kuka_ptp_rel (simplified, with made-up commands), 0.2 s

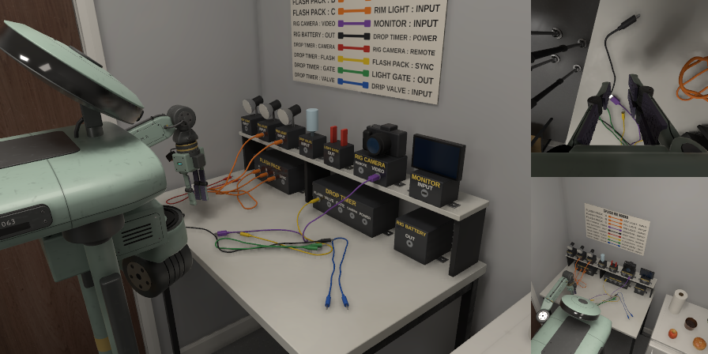R joints -114 105 66 112 -118 -103 62, 467 318 103, 4 -8 -100, 91 40 0, 29. Torso joints 573. Base. Camera 4 -787 630, 50 78 -37, 83 -56 -6

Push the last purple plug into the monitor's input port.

PTP_REL {A1 2.12, A2 0.99, A3 0.42, A4 0.45, A5 -1.63, A6 -0.65, A7 17.18}
